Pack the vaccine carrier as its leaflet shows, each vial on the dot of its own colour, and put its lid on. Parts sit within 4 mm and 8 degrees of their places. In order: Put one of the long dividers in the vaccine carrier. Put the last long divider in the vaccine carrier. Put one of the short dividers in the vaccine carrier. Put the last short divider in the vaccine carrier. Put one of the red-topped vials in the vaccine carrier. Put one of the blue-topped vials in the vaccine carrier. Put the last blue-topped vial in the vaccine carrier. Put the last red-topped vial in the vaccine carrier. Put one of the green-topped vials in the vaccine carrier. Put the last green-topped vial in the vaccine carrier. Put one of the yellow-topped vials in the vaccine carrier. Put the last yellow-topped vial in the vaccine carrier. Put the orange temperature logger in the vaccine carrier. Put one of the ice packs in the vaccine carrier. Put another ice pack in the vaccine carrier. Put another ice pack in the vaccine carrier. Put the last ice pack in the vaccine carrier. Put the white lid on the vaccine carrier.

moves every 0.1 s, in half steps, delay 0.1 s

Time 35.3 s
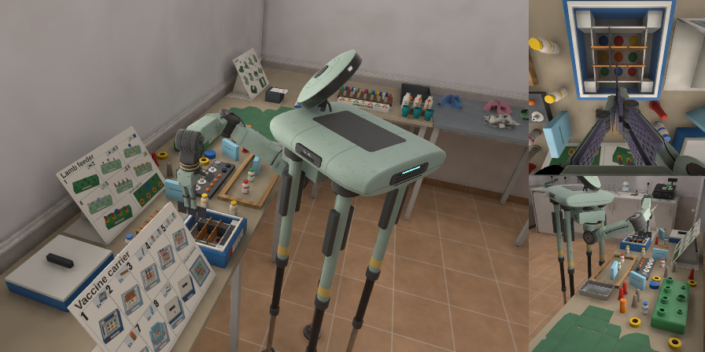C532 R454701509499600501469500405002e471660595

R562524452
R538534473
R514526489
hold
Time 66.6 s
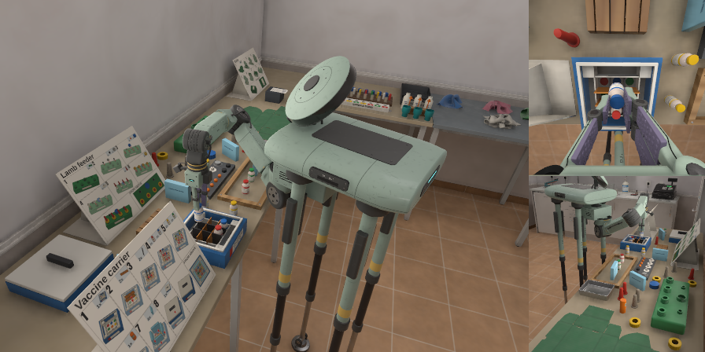C532 R455699509500600500530500595021e481655594

R500534502
R500542502
R500542500
R500546500
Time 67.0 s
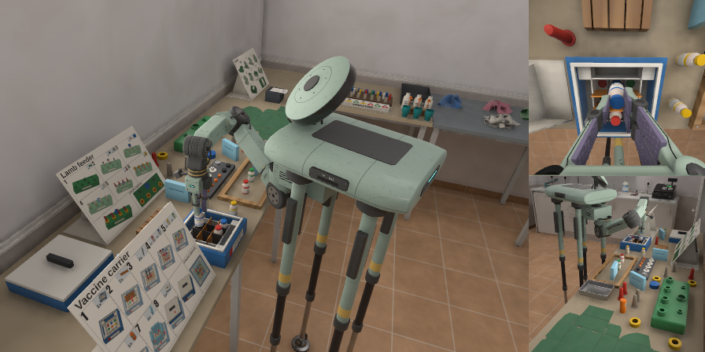C532 R455708509500600500530500595021e480658595

R500554500
R500548500
R500536500e493520507
R500518500
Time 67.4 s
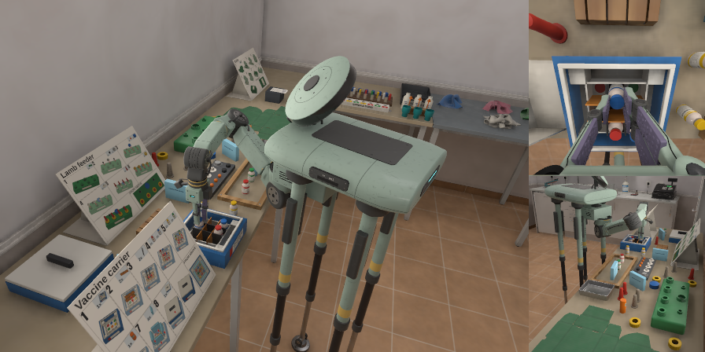C532 R455716510500600500530500595021e479662596

R500506500500500500510
R500500500500500500505
hold
hold
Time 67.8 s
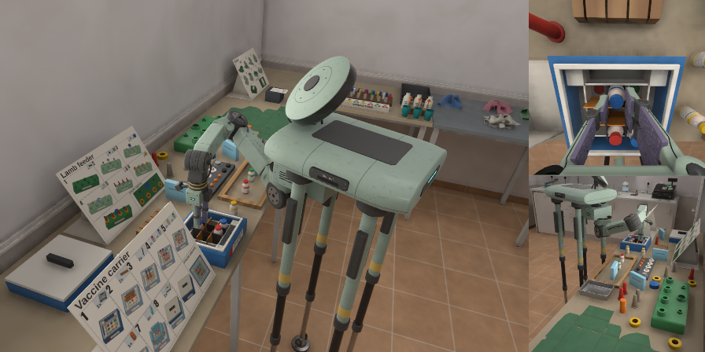C532 R455717509500600500530500595026e479662596

R500494500
R503462505
R508432515500500500520
R525432548
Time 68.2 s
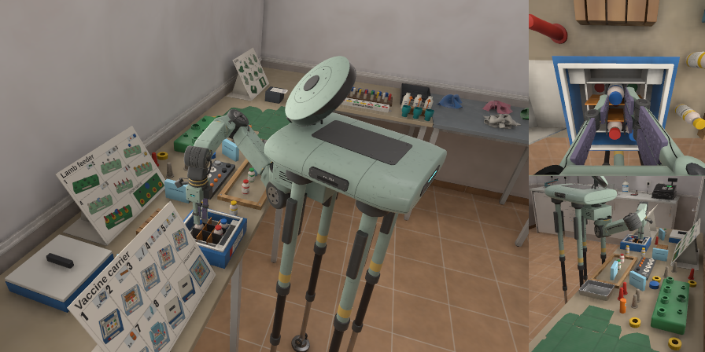C532 R456710511500600500530500595026e481660597

R542452581e574518560
R555474605e593544579
R559492614e610550575
R561500619e652524566
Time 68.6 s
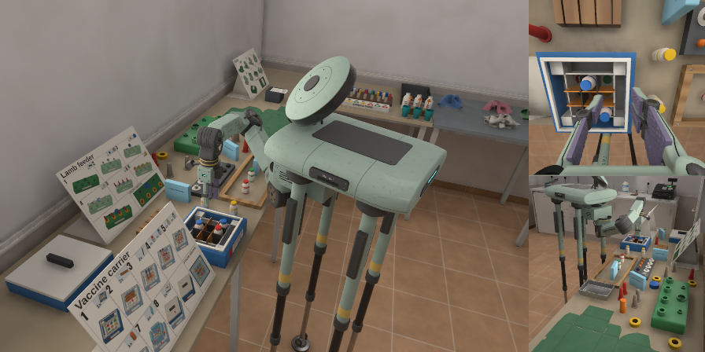C532 R466703531499600499531501595046e499666611

R564500621e683508550
R564500621e698496526
R563500619e693504505
R561502617e687502482
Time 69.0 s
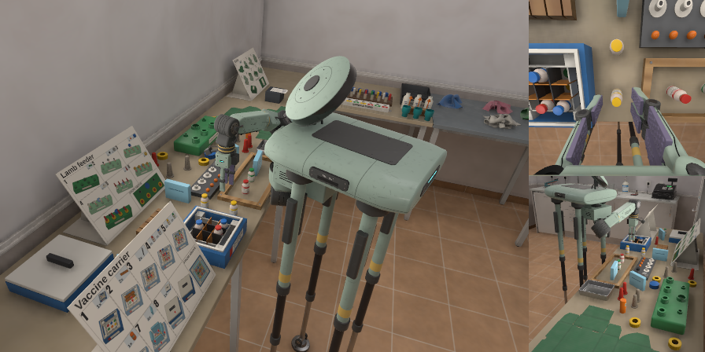C532 R478703556499600500531501595046e539668618

R561502617e682496459
R561500617e662496446
R558502610e638488434
R544512584e598486442
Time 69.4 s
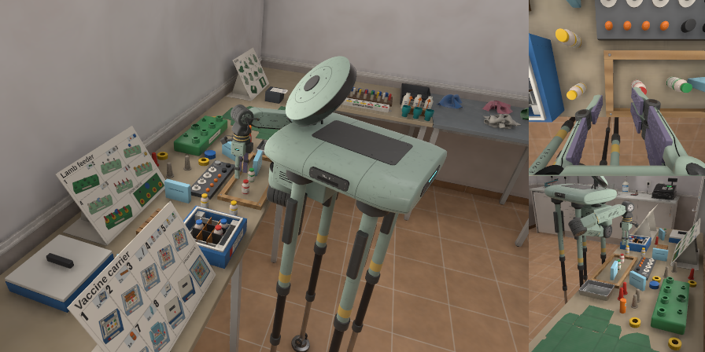C532 R491703579500600499530501595046e572668608

R530520557e560500465
R516518529
hold
hold
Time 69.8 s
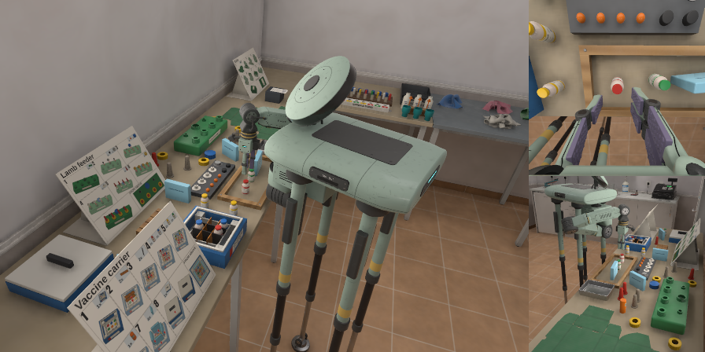C532 R495706587500600500530500595046e580669604

hold
R498536502
R498570502
R498576500
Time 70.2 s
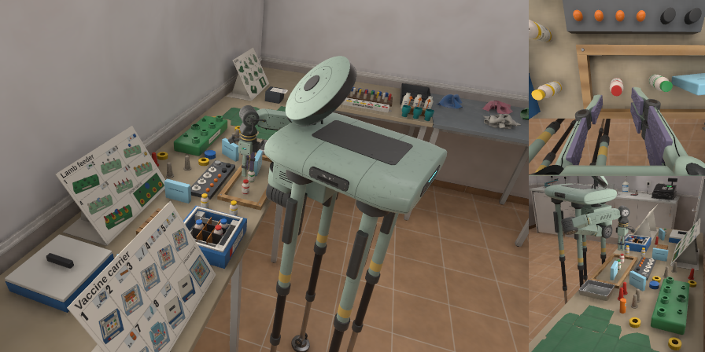C532 R495713587500600500530500595046e581672605

R498554498500500502469
R500530498
hold
hold
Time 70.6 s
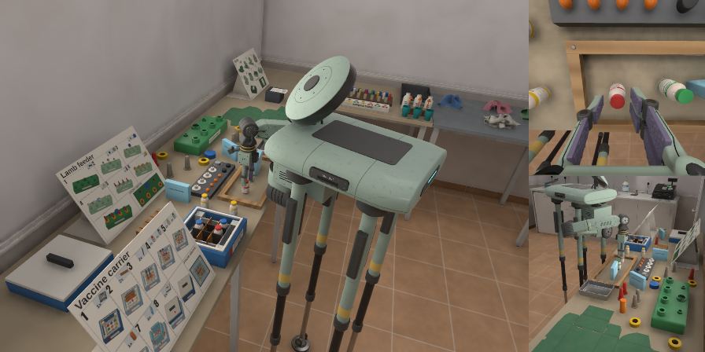C532 R494721587500600500530500595036e582675606

hold
hold
hold
hold
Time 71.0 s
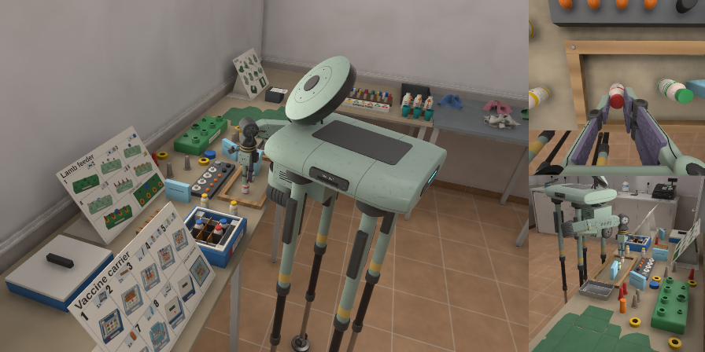C532 R494721587499600500530500595021e582675605

R500494500500500500492
R500464500
R498432500
R494412489
R488408474
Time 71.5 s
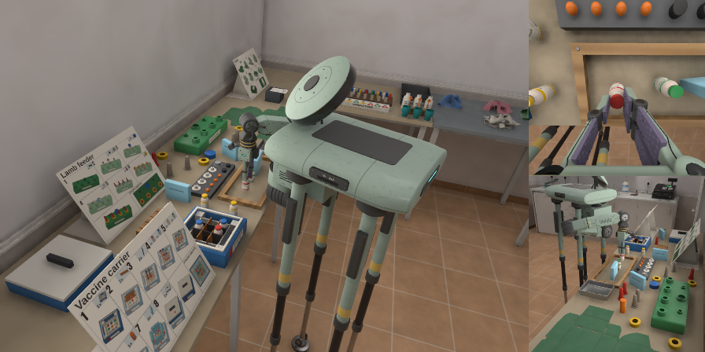C532 R494711587499600500531500595021e580670604

R474420445
R459444421e431444514
R450468401e407454524
R445486395e388468531
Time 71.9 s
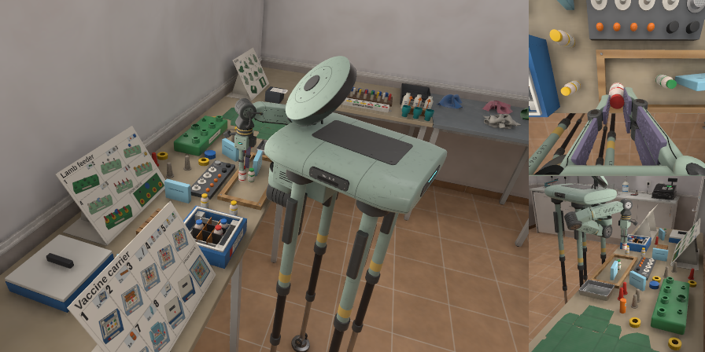C532 R488696574500600501530499595021e567657606

R444494388e375466525
R445498386e354480526
R445502386e330498525
R443502386e310512511
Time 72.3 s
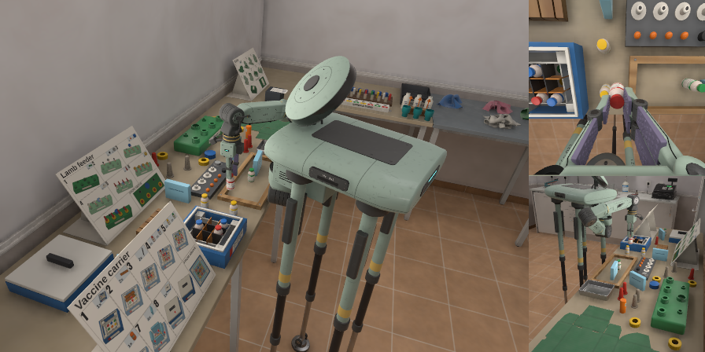C532 R477695551500600501530499595021e537652611

R443502386498500500500e311510489
R443502386e317510466
R445500386e330510448
R445502386e348508432
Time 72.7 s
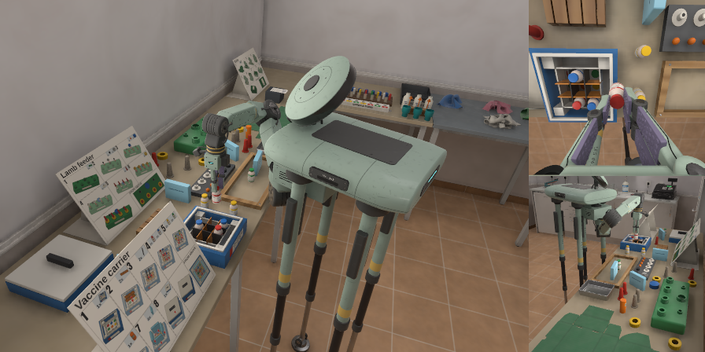C532 R465695527500600501530499595021e499654605

R444502388e366506421
R447504397e381516419
R459512421e417516437
R474522447e451510460
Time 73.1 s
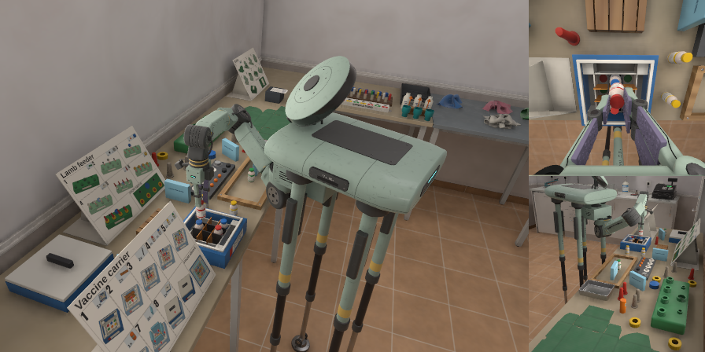C532 R455695505500600500530499595021e475656588

R488518476
hold
hold
hold
